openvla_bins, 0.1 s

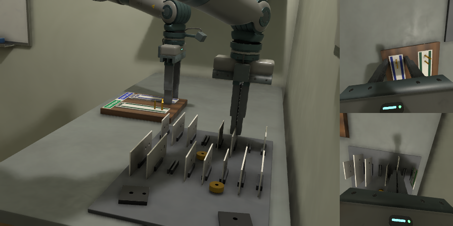R 155 37 873, -6 95 30, 96 14 -25, 1. L 4 -50 1167, -5 95 30, -27 28 -92, 63. Base. Camera 338, 6 -95 -30

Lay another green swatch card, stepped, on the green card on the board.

129 120 126 128 128 128 1 129 120 126 128 128 128 125 128 128 128
